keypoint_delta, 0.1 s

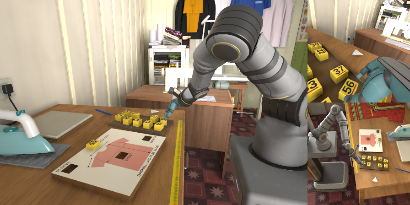R 54 296 760, -54 84 2, 4 0 100, 27, tips 12 12 105, 12 67 106, 6 37 62. Base. Camera 347, 0 29 96, 100 0 0

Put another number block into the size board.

R493515500499499496499499505t500500500i500500500m500500500 B500500500
